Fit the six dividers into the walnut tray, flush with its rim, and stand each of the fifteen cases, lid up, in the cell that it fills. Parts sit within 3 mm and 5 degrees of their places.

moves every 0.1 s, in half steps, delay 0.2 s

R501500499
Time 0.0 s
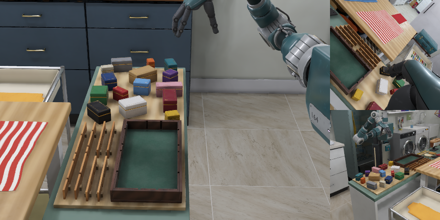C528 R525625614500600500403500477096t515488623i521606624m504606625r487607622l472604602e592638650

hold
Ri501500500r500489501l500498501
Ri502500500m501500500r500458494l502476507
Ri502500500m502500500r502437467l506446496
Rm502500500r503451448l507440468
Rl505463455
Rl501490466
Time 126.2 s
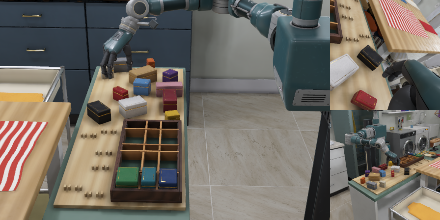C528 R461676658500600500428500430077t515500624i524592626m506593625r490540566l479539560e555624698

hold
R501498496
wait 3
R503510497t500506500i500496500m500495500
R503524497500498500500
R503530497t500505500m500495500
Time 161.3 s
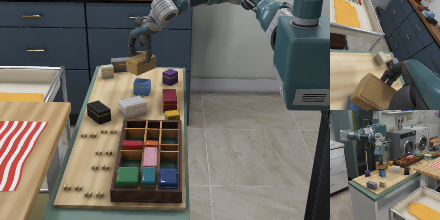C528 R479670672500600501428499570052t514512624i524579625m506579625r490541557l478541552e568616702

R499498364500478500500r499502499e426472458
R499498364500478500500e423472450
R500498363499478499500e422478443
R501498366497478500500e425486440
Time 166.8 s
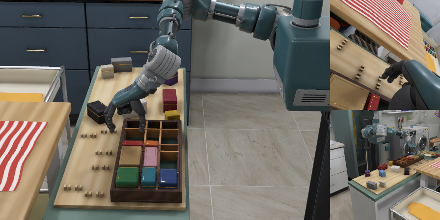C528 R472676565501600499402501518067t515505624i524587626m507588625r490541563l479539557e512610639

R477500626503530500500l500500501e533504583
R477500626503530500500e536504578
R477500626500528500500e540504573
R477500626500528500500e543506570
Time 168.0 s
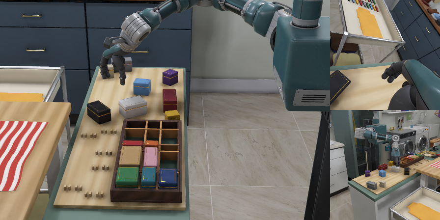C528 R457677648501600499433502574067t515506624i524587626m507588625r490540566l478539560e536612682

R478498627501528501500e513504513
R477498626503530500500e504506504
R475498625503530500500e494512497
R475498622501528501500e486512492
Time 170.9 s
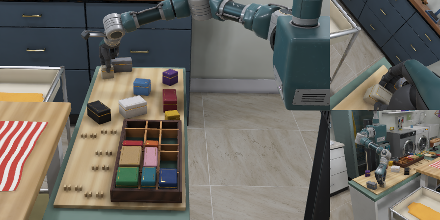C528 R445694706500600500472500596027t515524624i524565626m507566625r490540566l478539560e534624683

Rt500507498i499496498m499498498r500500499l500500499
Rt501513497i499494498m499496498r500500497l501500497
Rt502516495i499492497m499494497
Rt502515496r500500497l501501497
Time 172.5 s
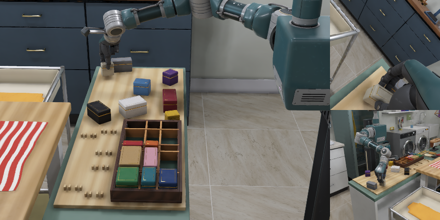C528 R446689706500600500471500596022t515526624i524562626m506563625r490542557l478541551e536622684

R542454406500448500500
R550482384499436499500
R552496379499432499500
R551502377499432499500e544502527
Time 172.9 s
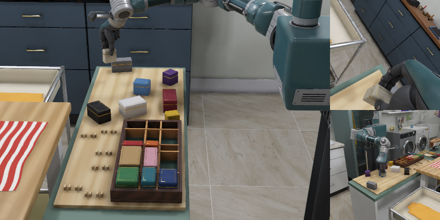C528 R450672695500600500451500587022t515526624i524562626m506563625r490543556l478542551e545614690

R551502377497432500500e540502522
R551500377497432500500e531502517
R552500379499432499500
R550500378499432499500
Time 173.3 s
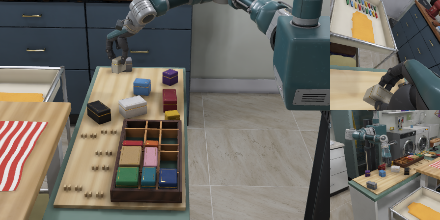C528 R460672670500600500415500553022t515526624i524562626m506563625r490543556l478542551e555614697

R551502377499430499500
R551500377497430500500
R552500379497432500500e487496493
R552500379499432501500e477490486
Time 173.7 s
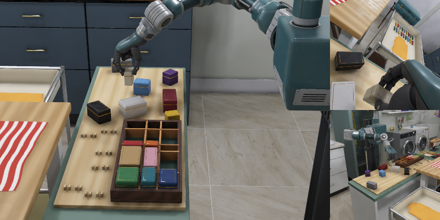C528 R471672645500600501400500506022t515526624i524562626m506563625r490543556l478542551e557615698

R550502378500432500500e467492482
R550500378499432499500e459490473
R549500379499432499500
R550500381497432500500
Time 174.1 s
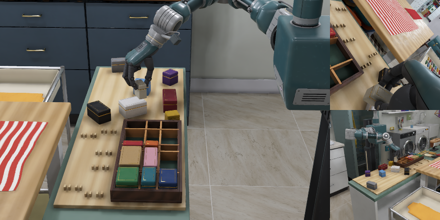C528 R481672620499600501409500458022t515526624i524562626m506563625r490543556l478542551e553613695

R550500378497432500500
R550500378500432500500e432494444
R549500379500432500500e427498431
R550502381500434500500e429504424
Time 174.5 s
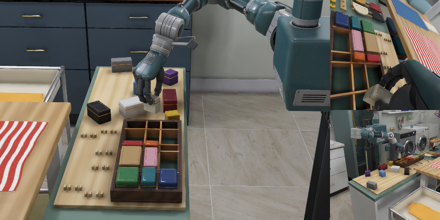C528 R491672594499600500441500419022t515526624i524562626m506563625r490543556l478542551e541612687

R547508389499438499500e433516420
R533526421499456499500
R519540455499476501500
R510532484499490501500
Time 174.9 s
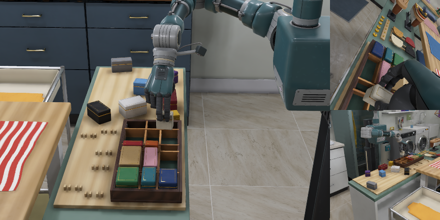C528 R501672570499600501486501401022t515526624i524562626m506563625r490543556l478542551e525612670

R504512496
hold
hold
hold
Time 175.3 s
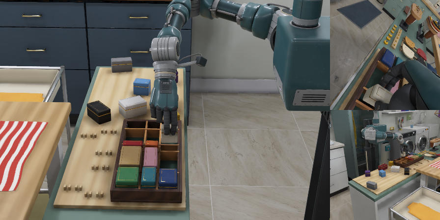C528 R503678564499600500498500400022t515526624i524562626m506563625r490543556l478542551e521616666

hold
R501500499
R501502499i498490497m500493497
hold
R501500499
hold
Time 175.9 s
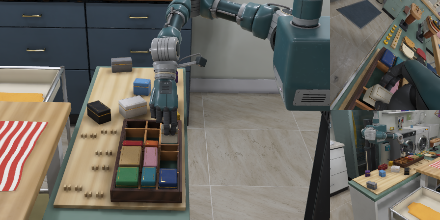C528 R503679564499600500497500400022t515526624i524562626m507563625r490543556l478542551e521616666

hold
R501508496500504500500
R501518493500506497500
R501522493
R501518496500502500500
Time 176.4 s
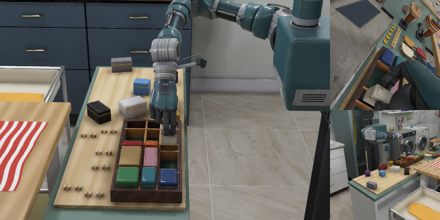C528 R503680564499600500496500400022t515525624i524562626m507563625r490543556l478542551e521616665

R503516497
R504518499
R503524497
R503528497
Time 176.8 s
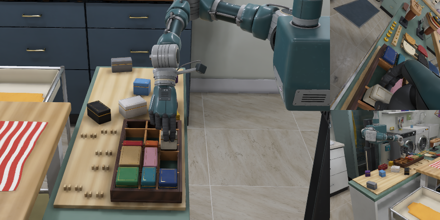C528 R503684563500600500494500400022t515525624i524562626m507563625r490543556l478542551e521618665

R501526499
R503522500e499504499
R503514500e499502496
R503508497
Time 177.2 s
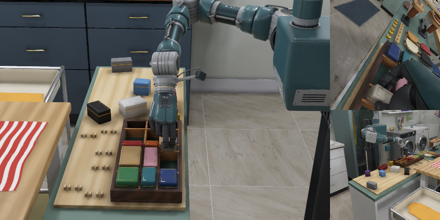C528 R503690563500600500494500400022t515525624i524562626m507563625r490543556l478542551e520621664

hold
hold
hold
R501500499t501508499i499495499m500497499
R501502499t499500500i500499500m500499500
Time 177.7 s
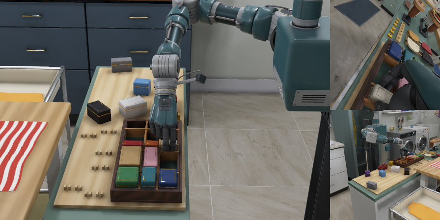C528 R503691563500600500494500400022t515525624i524562626m507563625r490543556l478542551e520622664

Rt500499500i500501500m500501500
R501500499t500499500i500502500m500502500
R501492499t500499500i500503500m500503500
R503480500t500498500i500503500m500503500
R501456507500494500500t500493500i500511500m500510500r500500503l500499503
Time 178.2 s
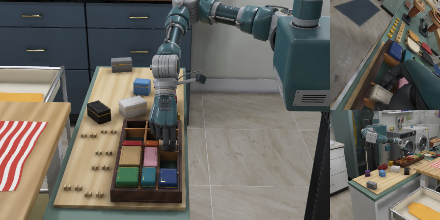C528 R503691563500600500494500400026t515523625i524564626m507564625r490543556l478542551e520622664

R502436521500486500500t500488500i500515500m500514500r500499504
R503446559500464500500t500485500i500517500m500516500r500498507l501498506e531520551
R503470596500442500500t500491500e540546562
R504490616500432500500t500497500r500500503l500500503e540542556
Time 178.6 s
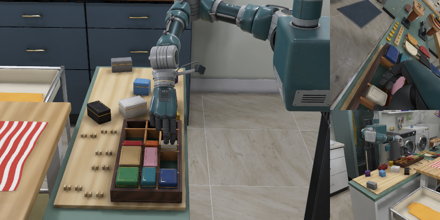C528 R503681567500600500502500400048t515514625i524577626m507577625r490542559l478540554e524621670

R504498619500430500500r500500502l500500502e537526545
R504502619501428499500r500500502e530516535
R505500620501428499500e524506527
R505500620503428500500r500499501l501500501
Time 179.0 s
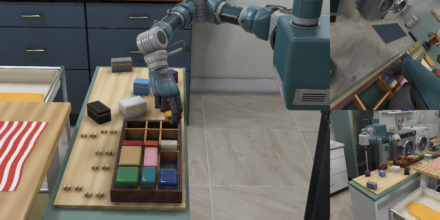C528 R504679592499600499549500413061t515508625i524585626m507585625r490541564l478539558e532627680

R504500622503428500500e519494518
R504502622501428499500r500500501l500500501e517488517
R504500622501428499500e519492518
R505502620503428500500e521494518
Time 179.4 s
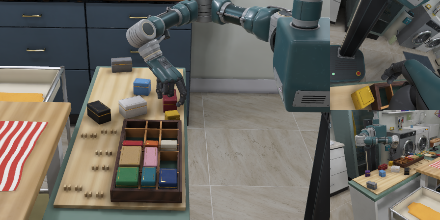C528 R505679614499600499583500444061t515508625i524585626m507585625r490540566l479539559e536627684

R504506613503434500500
R503524579503452500500
R503540542504472499500
R503532517
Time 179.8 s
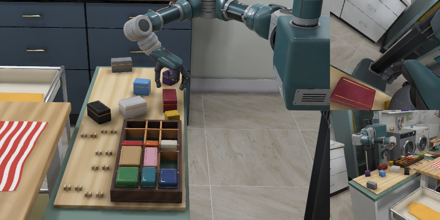C528 R505679639500600498600500491061t515508625i524585626m507585625r490540566l478539560e541625689

hold
R503500500501500501500
hold
R501502499t500502500i500499500m499497500
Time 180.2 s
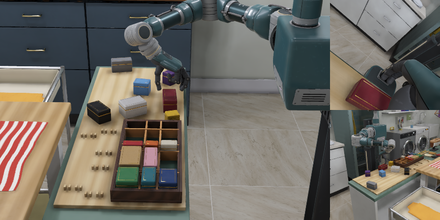C528 R506685646501600500600499503061t515508625i524585626m507585625r490540566l478539560e542627689

R501518499t500504500i500497500m499495500
R501532501m500495500e496494499
R501534501t500504500i500496500m500495500e499492499
R500524500500500503500t500504500i500496500m500495500
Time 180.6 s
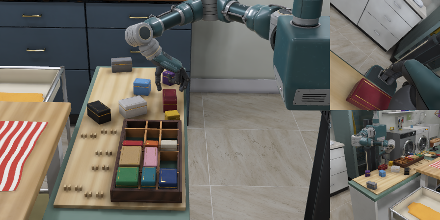C528 R506686646500600500600500503058t515510625i524584626m506582625r490540566l478539560e542628689

R503514500t500504500i500496500m500495500
Rt500504500i500494500m500495500
R503498497t500499500i500494500m500495500
Ri500493500m500500499
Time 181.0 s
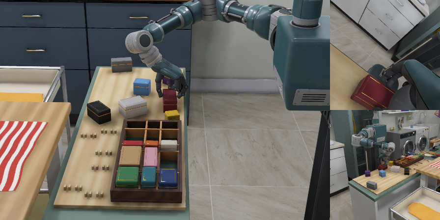C528 R505692646499600500600501503048t515515625i524579626m506576625r490540566l478539560e542627689

Ri500493500m500501500
Rt500502500i500498500m500499500
Rt501509499i499497499m500496500r500500499l500500499
Rt501515498i499495498m500493498r500500497l501500497
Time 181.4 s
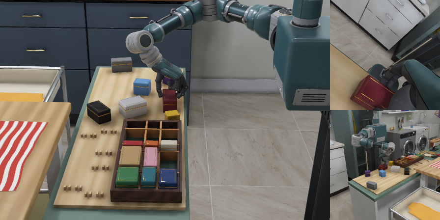C528 R506692646499600500600501503046t515513625i524572626m506574625r490540566l478539560e542627689

Rt501517498i499492498m500493498
Rt501515498r500500497l501501497
R501494499t501516497i499491498m500492498r500500497
R501476499r500500497l500500498
